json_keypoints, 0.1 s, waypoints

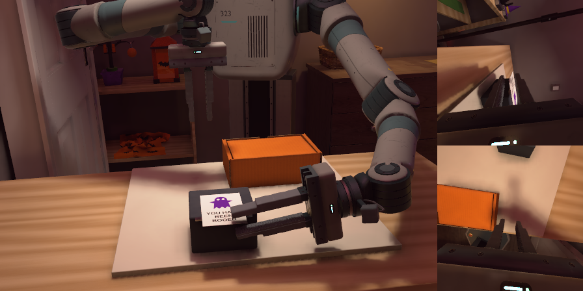R 540 -5 177, 1 0 -100, 40 -92 0, 30. L 849 173 88, 37 -91 -17, 7 -16 99, 30. Base. Camera 1485 353 470, -89 -30 -35, -30 95 -4
{"right": {"points": [539.3, -4.7, 297.4, 530.0, 18.1, 177.3, 549.9, -27.6, 177.5]}, "left": {"points": [804.1, 282.9, 108.0, 850.4, 169.5, 112.1, 847.1, 177.3, 63.1]}, "base": [0.0, 0.0, 0.000]}

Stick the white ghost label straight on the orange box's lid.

{"right": {"points": [539.4, -4.7, 297.4, 529.9, 18.5, 177.5, 549.8, -27.2, 177.4]}, "left": {"points": [806.0, 277.4, 108.6, 852.7, 164.2, 112.4, 849.4, 172.2, 63.3]}, "base": [-0.6, 0.5, 0.000]}
